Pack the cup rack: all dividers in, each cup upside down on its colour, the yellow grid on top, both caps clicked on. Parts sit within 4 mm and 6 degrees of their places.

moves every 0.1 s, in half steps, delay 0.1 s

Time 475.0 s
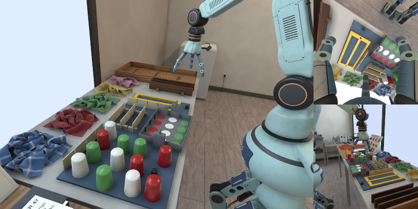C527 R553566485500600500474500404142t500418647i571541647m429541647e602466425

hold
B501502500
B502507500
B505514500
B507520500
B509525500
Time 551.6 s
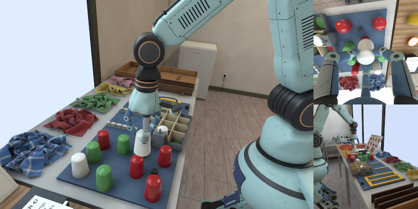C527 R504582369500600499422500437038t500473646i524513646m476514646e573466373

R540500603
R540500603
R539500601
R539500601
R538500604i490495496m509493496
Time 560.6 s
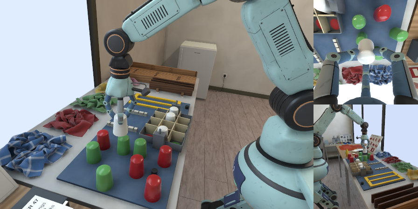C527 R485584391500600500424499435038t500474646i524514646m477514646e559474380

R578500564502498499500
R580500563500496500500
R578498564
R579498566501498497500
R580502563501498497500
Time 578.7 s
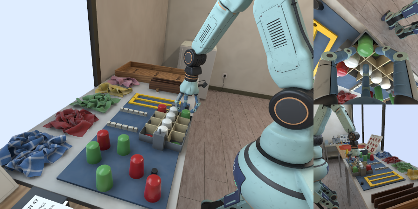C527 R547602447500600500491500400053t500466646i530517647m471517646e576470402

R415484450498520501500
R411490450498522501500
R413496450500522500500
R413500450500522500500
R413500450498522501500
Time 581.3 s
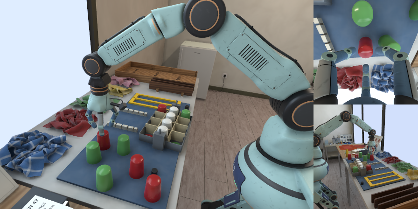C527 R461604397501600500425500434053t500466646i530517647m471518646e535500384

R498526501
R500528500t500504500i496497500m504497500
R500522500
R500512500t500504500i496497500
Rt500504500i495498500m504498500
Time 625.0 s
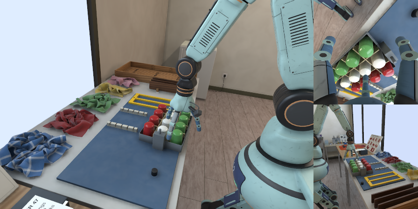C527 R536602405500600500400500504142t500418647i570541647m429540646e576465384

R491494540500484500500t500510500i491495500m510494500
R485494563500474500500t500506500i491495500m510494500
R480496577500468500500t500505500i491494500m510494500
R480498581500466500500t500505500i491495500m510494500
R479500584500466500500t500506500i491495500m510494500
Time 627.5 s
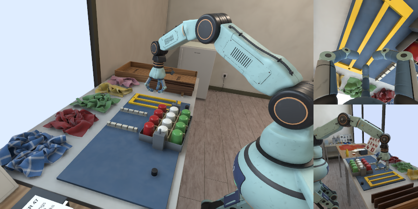C527 R512611499501600499474500403034t500475632i521512633m479512632e557514436

R498554501500500500500
R500530500
R500512500
hold
hold
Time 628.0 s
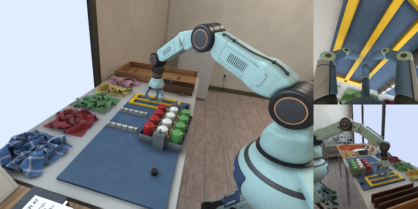C527 R512622499501600499474500403034t500475632i521512633m479512632e556519437

R502508499
R502518499
R500524500
R500524500
R500518500
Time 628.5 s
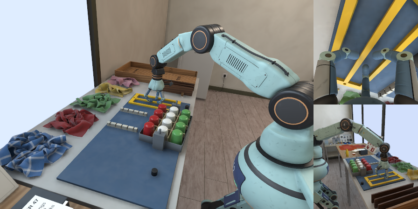C527 R512626499501600499474500403034t500475632i521512633m479512632e555521438

R500510500
hold
hold
Rt500505500i496497500m504498500
hold
Rt500504500i496498500m504498500
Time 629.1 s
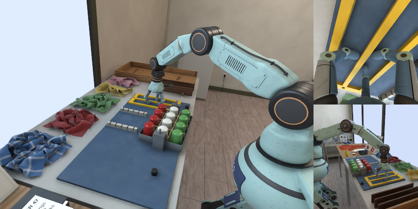C527 R512627499501600499474500403029t500478632i520511633m480511632e555522438

Rt500501500i496498500m504498500
Rt500498500i496498500m504498500
Ri496498500m504498500
Ri495497500m504497500
Rm504497500
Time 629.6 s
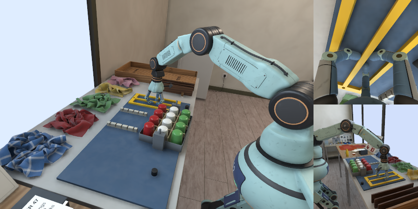C527 R512627499501600499474500403021t500478632i514508633m486508633e555522438

Ri495497500m504497500
Ri495497500m505497500
Ri498499500m505497500
Ri500500499m505497499
Rm505497499
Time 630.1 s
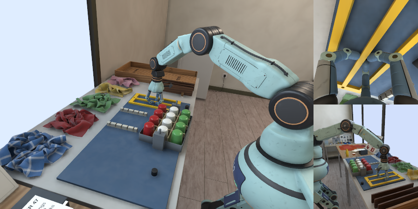C527 R512627499500600499474500403014t500477633i510506633m491505633e555522438

Rt500503500i499499499m503498499
Rt500510496i489494493m510494492
Rt500517490i481489484m519489482
Rt500522485i477486476m523485473
Rm521485475
R500492500t500522486i478485477m521484476
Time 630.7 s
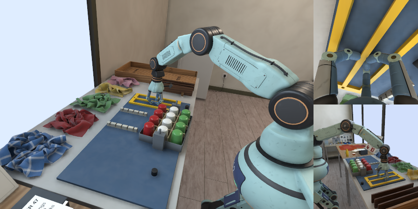C527 R512627499501600499474500403008t500479632i506505631m495505632e555522438

R500480500i478485476
R500458500t500521485
R500440500
R502420499
R501402497500502500500
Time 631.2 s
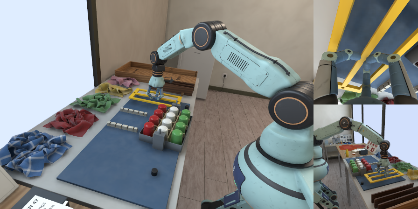C527 R512615499500600500474500403008t500480633i506506632m495506632e557514436

R501400493500506500500
R502418486500510500500
R506444477500516500500
R507474465500524500500
R509492455498530501500
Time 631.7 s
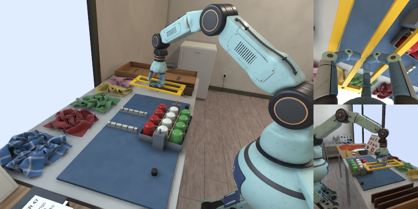C527 R513596494500600500461500408008t500480633i506506632m495506632e560500429

R511498450497534499500
R512500447499536498500
R510500448500536500500
R511498450500536500500
R512498452500536500500
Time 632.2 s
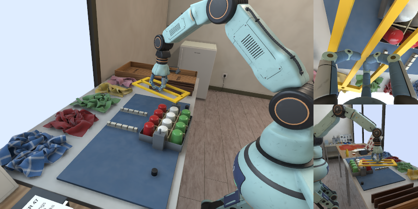C527 R516596480500600500433500426008t500480633i506506632m495506632e562490421

R511498450499536498500m521482475
R510498448499536498500
R511498450500536500500
R513498449498536501500
R511498450498536501500
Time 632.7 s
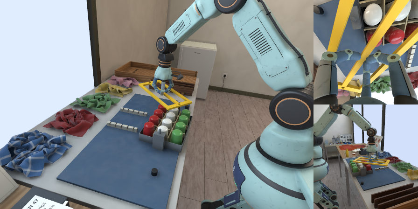C527 R520596466500600500411500454008t500480633i506506632m495506633e565482413

R511498450500536500500
R510500448499536498500
R510500448499534498500
R511498450500534500500
R511500450500536500500
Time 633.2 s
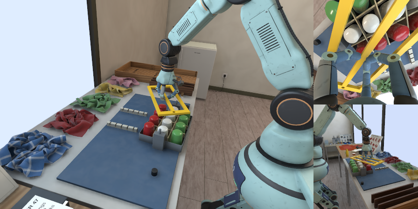C527 R523596452500600500401500486008t500480633i506506632m495506633e567476405

R511500450498536501500
R511502450498536501500m522484474
R511504450499536498500
R511506450499536498500
R509508455500532500500
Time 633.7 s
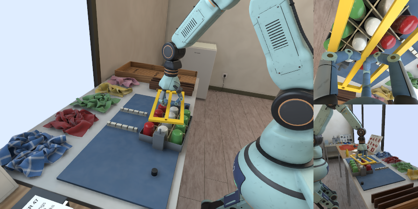C527 R526598438500600500402500521008t500480633i506506632m495506633e570472398

R509512464500524500500
R505512478498516501500
R503506492
hold
hold
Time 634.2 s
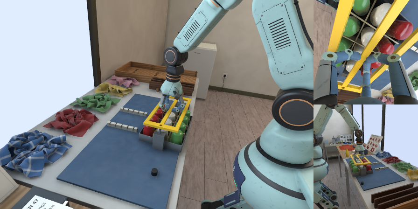C527 R527600433500600500406500534008t500480633i506506632m495506633e570471396

hold
R498502501
R498506501500500504500
R499508503500500509500
R499508503
R500508500
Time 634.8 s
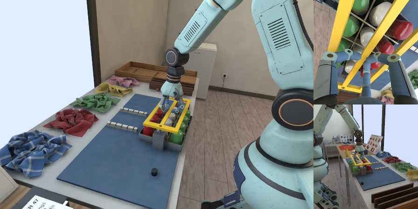C527 R527601433496600499406496533008t500480633i506506632m495506633e570472397

R500506500
R500504500
R498502501
hold
R502500499
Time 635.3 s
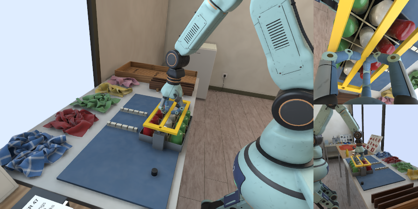C527 R526603433496600499406496533008t500480633i506506632m495506633e569472398

R504500498
R502502499
R498502501
R498502501
hold
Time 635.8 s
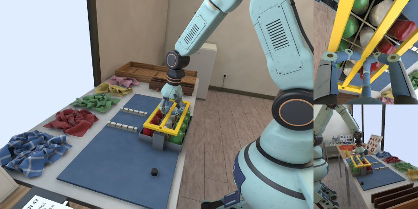C527 R526604433496600499406496533008t500480633i506506632m495506633e568473398

hold
hold
R500502500
R500506500
R500510500
R500510500
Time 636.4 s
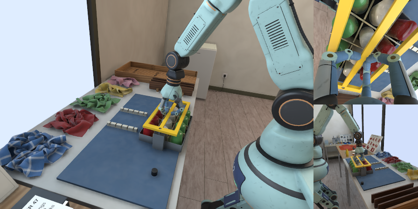C527 R526605433496600499406496533008t500480633i506506632m495506633e568473399

R500510500
R502510499
R502508499
R500506500
R500506500t500511493i487491489m513491488
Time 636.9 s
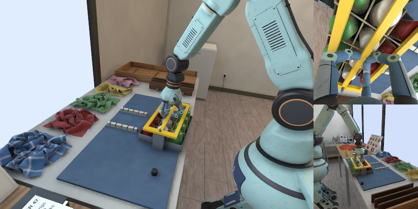C527 R527608433496600499406496533008t500480633i506506632m495506633e566475400

R500502500t500501500i499500500m501500500
Rt500498500i502501500m498501500
Rt500496500i504502500m497502500
Rt500490500i512506499m487506499
Rt500491501i511505500
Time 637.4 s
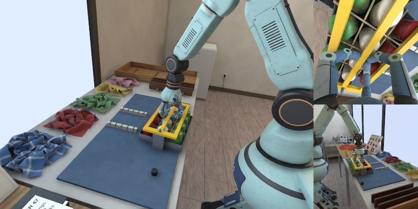C527 R527608433496600499406496533019t500474633i511508632m490508633e566475400

Rt500499500m490504500
Rt500506499i504501500m495501500
Rt500507499i502500500
hold
hold
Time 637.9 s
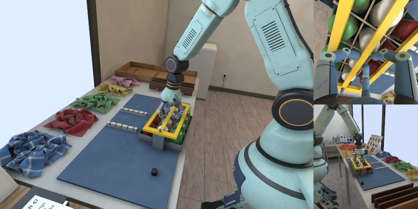C527 R527608433496600499406496533030t500477633i519512632m480512632e566475400

hold
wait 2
R500486500t500498500i502501500m498501500
R501470502
R511466517
R522468536
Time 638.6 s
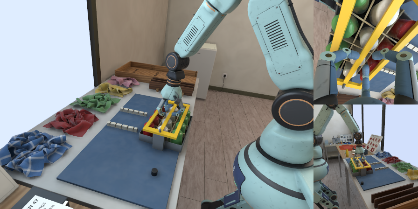C527 R528603434496600500406496533034t500475633i521512632m479513632e569473399

R536476563
R546484584501500497500
R554492591
R555496593501500497500
R554498591501500497500
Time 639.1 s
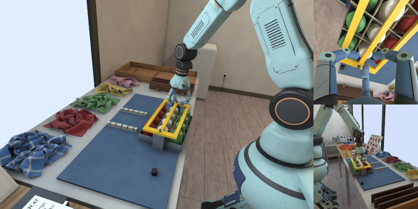C527 R540599456497600499406497533034t500475633i521513632m478513632e574474407

R554502591501500497500
R554510591501502497500
R552518591501502497500
R549532585503500496500
R545550574503500496500
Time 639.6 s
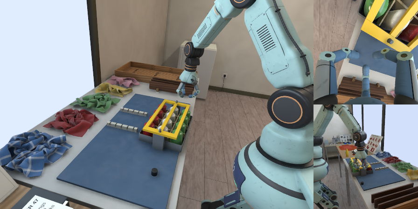C527 R555603481499600499406499534034t500475633i521513632m478513632e578481423

R534566555501500497500
R521574539
R510564520
R504542507
R500520500
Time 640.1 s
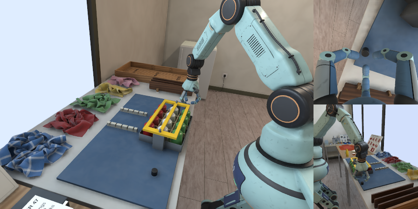C527 R560620490500600499406500534034t500475633i521513632m478513632e577493435

hold
R500500500
hold
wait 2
R500506500
R500514500500502500500
